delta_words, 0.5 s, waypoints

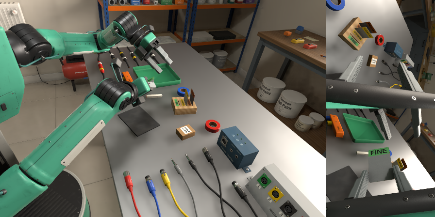R -32 409 617, 37 43 83, 78 -62 -3, 50. L 28 372 733, 73 61 -31, 41 -75 -52, 73. Camera 580, 4 62 78, 100 -7 0

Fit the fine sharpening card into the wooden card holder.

R right 6 up 7 ccw 3 tipright 3 close 8 L left 47 up 12 near 10 tipnear 18 ccw 4 tipleft 10
